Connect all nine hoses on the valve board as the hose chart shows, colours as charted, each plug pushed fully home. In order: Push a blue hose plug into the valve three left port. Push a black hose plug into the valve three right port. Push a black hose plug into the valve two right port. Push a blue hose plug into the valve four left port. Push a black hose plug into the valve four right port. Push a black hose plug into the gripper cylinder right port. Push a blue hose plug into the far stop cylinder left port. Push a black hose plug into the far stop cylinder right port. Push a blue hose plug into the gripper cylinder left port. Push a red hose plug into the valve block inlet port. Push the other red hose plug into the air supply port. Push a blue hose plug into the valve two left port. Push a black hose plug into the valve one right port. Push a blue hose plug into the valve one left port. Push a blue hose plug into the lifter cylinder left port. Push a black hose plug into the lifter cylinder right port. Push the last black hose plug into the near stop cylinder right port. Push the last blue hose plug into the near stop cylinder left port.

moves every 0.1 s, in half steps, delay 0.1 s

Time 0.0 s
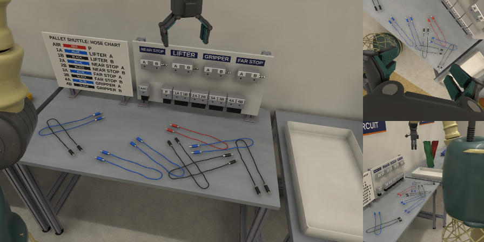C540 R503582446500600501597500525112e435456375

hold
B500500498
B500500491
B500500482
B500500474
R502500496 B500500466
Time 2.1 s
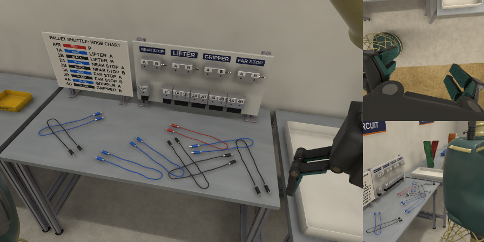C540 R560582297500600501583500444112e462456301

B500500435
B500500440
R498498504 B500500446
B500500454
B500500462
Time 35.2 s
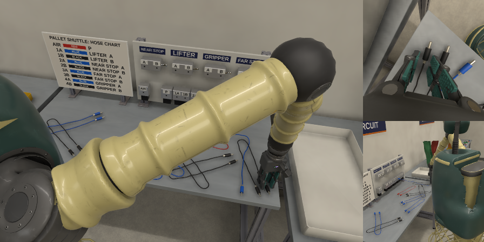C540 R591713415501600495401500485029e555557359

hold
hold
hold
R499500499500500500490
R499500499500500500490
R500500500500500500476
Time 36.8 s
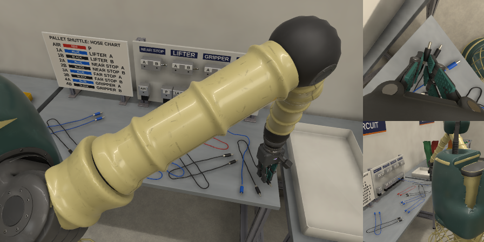C540 R584700415509600499411508454013e550543355

R453486502511430485500
R452484504512428489500
R450484508513428491500
R453486514514430492500e500482473
R455486525516430494500e522502444
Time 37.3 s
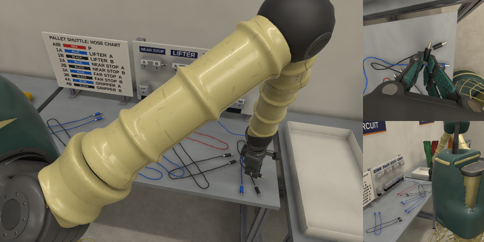C540 R572696416514597519461524411013e544534354

R460486534516432496500e543524420
R466486540516436499500e556542405
R468488545517440501500e564562398
R471488551515444502500e567584398
R472488558514444503500e568608402
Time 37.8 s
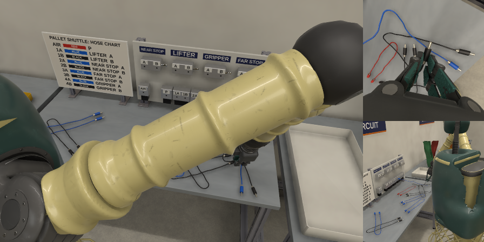C540 R562693428498593537518537409013e557546332

R474488567514444506500
R478488574514444506500
R481488577514444506500
R480486578512446510500
R478486583511446512500
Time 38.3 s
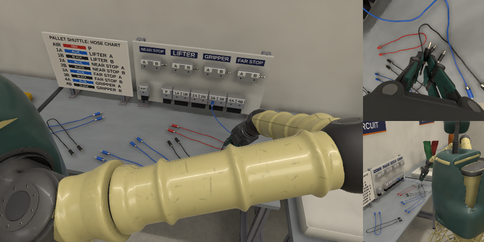C540 R555690448472588539559548435013e570576323

R476488590511444512500e508586568
R475490597509440513500e497576598
R476490592507442513500e487562607
R478490580505452512500e481552604
R484492569504466507500e478538591
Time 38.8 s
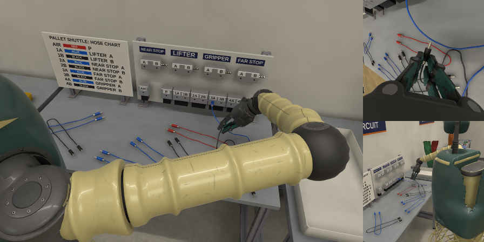C540 R549687472445580522577559476013e568595348

R493494563504476504500
R500496562503486503500
R506500563
R506500557
R505500547499500499500
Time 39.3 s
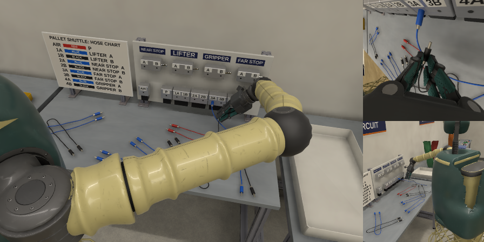C540 R549686489440578516577562487013e561601368

R504498531
hold
hold
hold
hold
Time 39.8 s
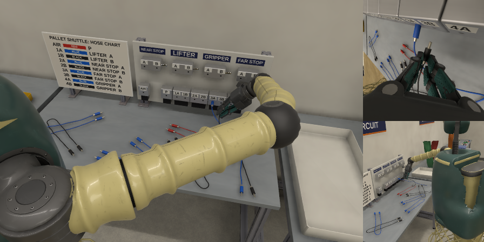C540 R550686493440579516578562486013e559601373

R499500501
hold
hold
hold
hold
R501498510
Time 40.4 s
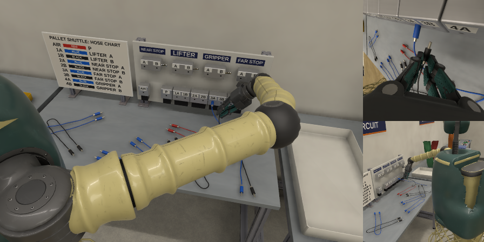C540 R550686493440579516578562486013e559601373

R502498520
R500498524
R499498523
R501498518500500500500
R502500517
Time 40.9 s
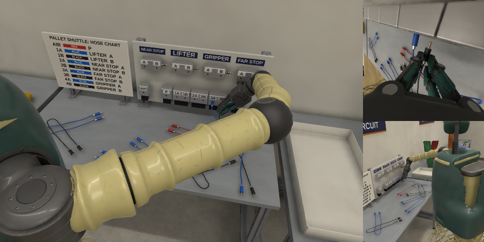C540 R550686499440579515577562487013e556603379

R504500516
R502500514e494512514
hold
R501498504
hold
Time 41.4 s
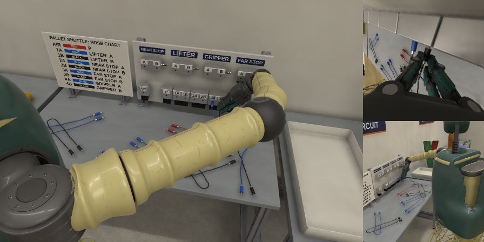C540 R551686501440578515577562487013e554605382

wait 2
R502498509
R504498516
R503498521
R503498521
R504498516
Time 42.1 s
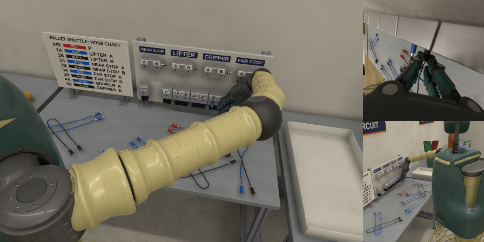C540 R551686503440578514577562487013e552606385

hold
R503498506
R501498499
R500498497
hold
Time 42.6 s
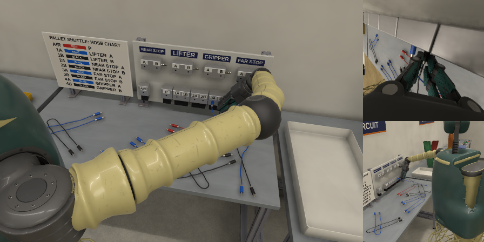C540 R551686503440579515578562487013e553605384

hold
R500498500500500500515
R501498499
R499498499
R497500500
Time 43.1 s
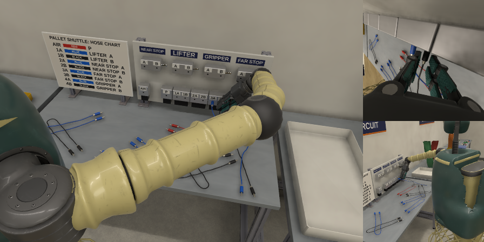C540 R551686503440579515577562486028e553605383

R500496494
R506486483
R513474467
R518466454
R515464440
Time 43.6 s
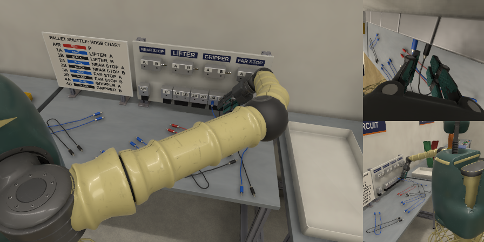C540 R553682498440579515578562486028e557600376

R505472422e540474417
R483486413499494496500
R453504413499484487500
R421516431497472476500
R392526456497460464500e491444502
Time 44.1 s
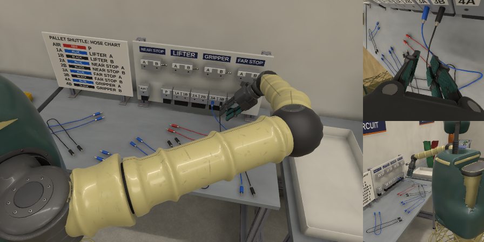C540 R548679477445583511583556492028e565589357

R378530473500452456500e479442530
R376532480506450454500
R382532484509452457500
R389534488512456459500e456442562
R404544493513464467500
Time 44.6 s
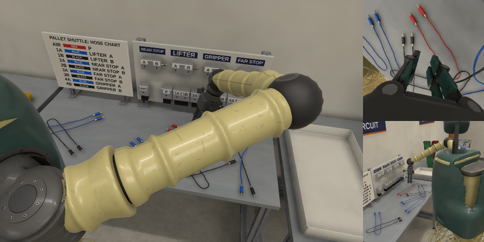C540 R517688469481598499593518533028e556573369

R427556494511472476500
R454556494506480486500
R476548495503490494500e487512528
R493530498e500518511
R497512500
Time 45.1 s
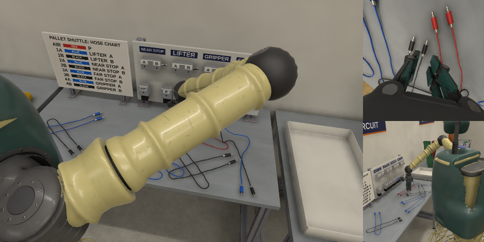C540 R503702468497600504586500551028e550572380

hold
hold
hold
hold
hold
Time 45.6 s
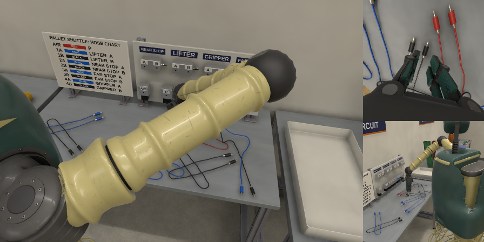C540 R502702468497600504586501551028e550573380

R500500500
hold
R501500499
hold
R500500500
hold
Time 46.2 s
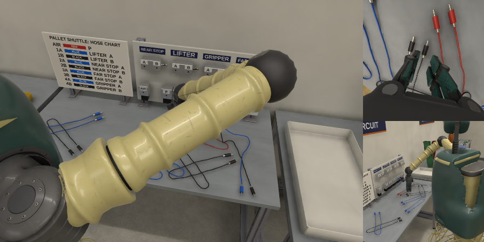C540 R503703468497600504586501551028e550573380

hold
R500512500
R499526499501500499500
R500536497
R500540497500502500500e500526511
R500534497e500528511
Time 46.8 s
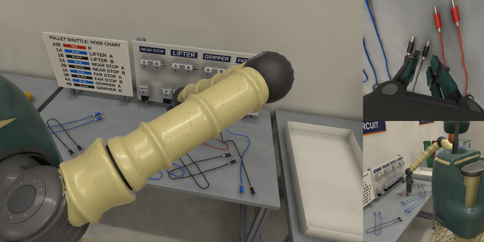C540 R503709468497600505586500551028e550576383

R500526497e498518510
R500514500e500506503
Re500500500
hold
hold
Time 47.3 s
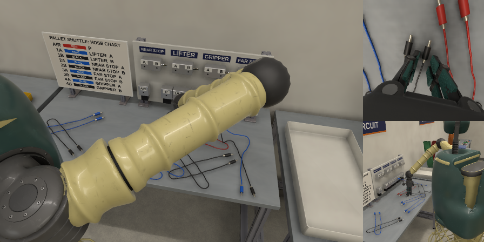C540 R503714467497600505587500550028e550579384

hold
hold
hold
R497498500
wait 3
R500500500500500500472
hold
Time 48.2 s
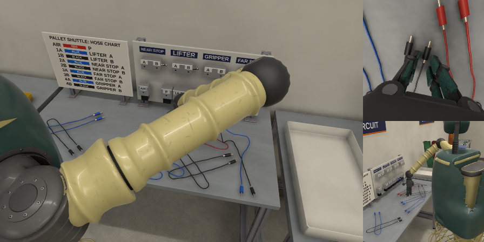C540 R503713467497600505586500550028e549578384

hold
hold
hold
hold
R500490500
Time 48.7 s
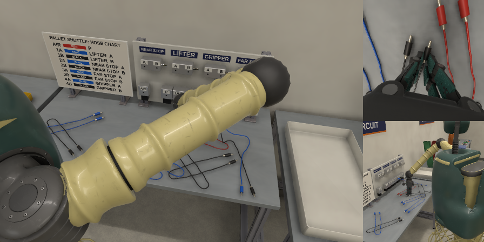C540 R503713467497600505586500550013e549578384

R500472500
R504454504502504496500e499466487
R511440509506512489500e492452491
R522436518509524478500e473432506
R533444527513538467500e449422530
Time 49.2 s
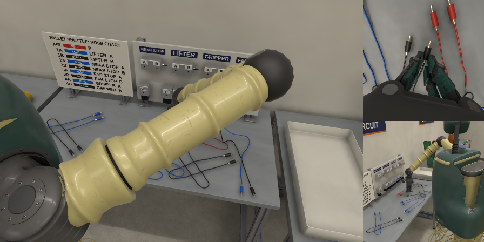C540 R505702469503600508589493544013e547567382

R541452536513548458500e430426554
R545456537512550454500e416438569
R547460536508550452500e410456577
R546460539502548452500e409476581
R539466543500540459500e419494574
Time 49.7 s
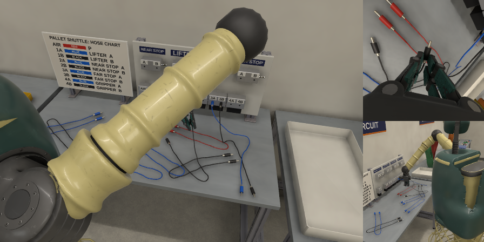C540 R517690478545589507589454501013e526553399

R530478548498528472500e436510561
R522488553498516483500e457522548
R516494559e473526536
R509500554e483526526
R507500543501500499500e489522518
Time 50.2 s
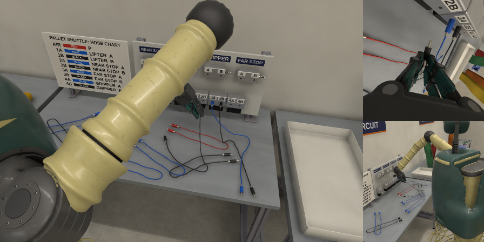C540 R524685492561579496578439486013e516559411

R504500529
R501500513
hold
hold
hold
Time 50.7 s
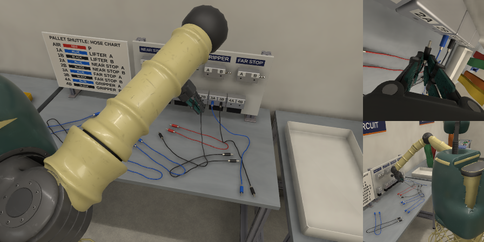C540 R524685497562579497578439486013e515560413

hold
hold
hold
R502500509
R503500519
R502500520
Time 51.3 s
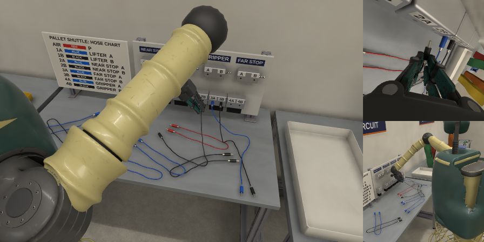C540 R525686499561579496578439486013e514561413

R502500520
R502500517
R502498517
R501500516
R501500513
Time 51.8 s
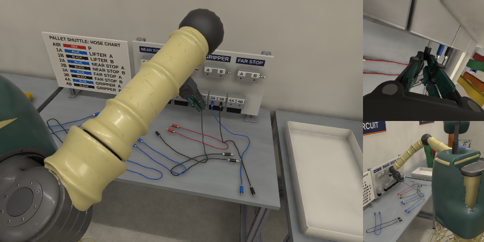C540 R525686504561579496578439486013e513564416

R502498509
hold
hold
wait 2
R502498509e503508503
R504498516e501512504
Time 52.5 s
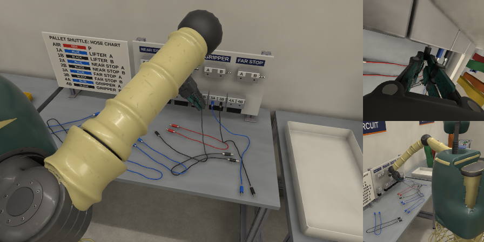C540 R525686505561579496578439486013e513565416

R503498519
R505498520501500499500
R505498517
R504500513
R504500504
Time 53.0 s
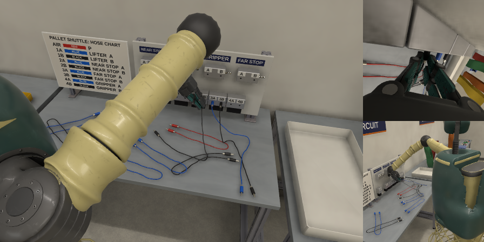C540 R526686507561579494578439486013e512567417

R502498496
R502498496
hold
hold
R500498497500500500515
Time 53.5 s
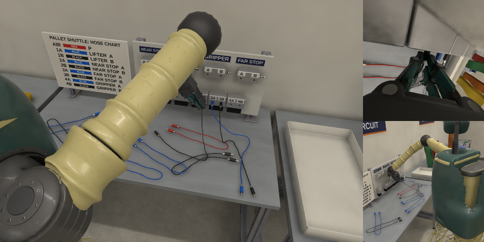C540 R526686507562579496578438486013e512566417

hold
hold
hold
R495496494
R486486485
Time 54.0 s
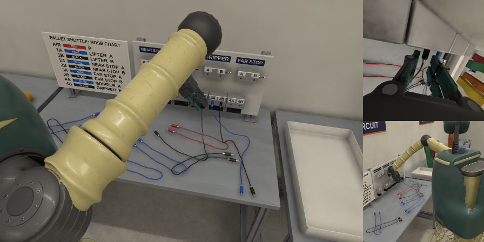C540 R526686506562579496578439486028e512565416

R476474476e503470486
R466466466e504462480
R454466461501494504500e505452473
R440472458500482511500e516450464
R423478454499470520500e529452452
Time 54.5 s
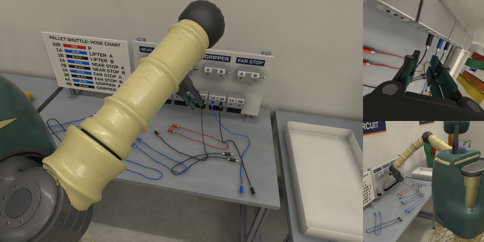C540 R517678498560580499579440489028e514553410

R407486449499456528500e545460440
R393490446496448537500e557472435
R385490443493442539500e561486436
R381492441487440539500e560504445
R379494440483438537500e557522456
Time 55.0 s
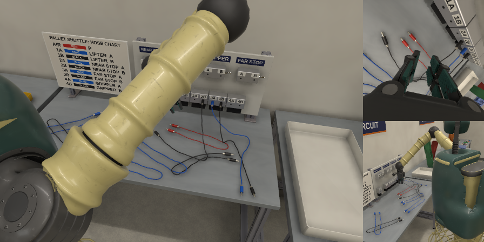C540 R489675483531594517589466531028e527547394

R389506444482442533500e548538475
R403526451482450528500e536554497
R422550460482460522500e522562515
R442572472485470516500e510568529
R463586483491482511500e506572533
